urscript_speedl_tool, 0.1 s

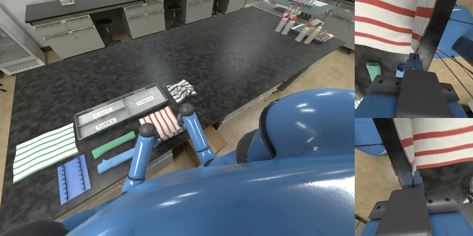R 41 737 369, -4 100 6, -52 -7 85, 8. L -150 743 257, -3 100 6, 50 7 -86, 3. Base. Head -21 59. Camera 1590, 0 86 51, 100 0 0

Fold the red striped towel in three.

speedl(in_tool([0.004, 0.070, 0.001, 0.00, 0.00, 0.00]), a=5) # right
rq_move(242) # right
speedl(in_tool([0.000, -0.062, -0.001, 0.00, 0.00, 0.00]), a=5) # left
rq_move(241) # left
set_base([0.000, 0.000, 0.00])
set_head([0.00, 0.00])
